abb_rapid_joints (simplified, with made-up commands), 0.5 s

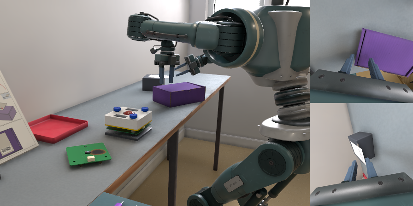R joints 57 38 -55 62 -64 45 -146, 668 -182 102, 51 75 -42, -34 -26 -90, 26. L joints 95 23 -98 89 -85 87 61, 474 75 113, -3 4 -100, -8 -100 -4, 43. Torso joints 314. Base. Camera -477 963 372, 73 -63 -27, -65 -76 2
T_ROB_R: MoveAbsJ [57.1,38.0,-54.7,62.5,-64.1,44.9,-145.7], v10, fine, tool0;
T_ROB_R: g_MoveTo 25.7;
T_ROB_L: MoveAbsJ [94.8,22.9,-98.1,89.5,-84.6,86.9,61.2], v10, fine, tool0;
T_ROB_L: g_MoveTo 43.1;
Set_torso [314.2];
Set_base [0.0,0.0,0.0];

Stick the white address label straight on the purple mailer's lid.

T_ROB_R: MoveAbsJ [57.5,38.0,-55.1,62.4,-64.5,45.0,-145.2], v10, fine, tool0;
T_ROB_L: MoveAbsJ [93.7,20.5,-91.9,64.5,-73.3,93.7,40.1], v200, fine, tool0;
T_ROB_L: g_MoveTo 7.1;
Set_base [0.0,-0.1,0.0];
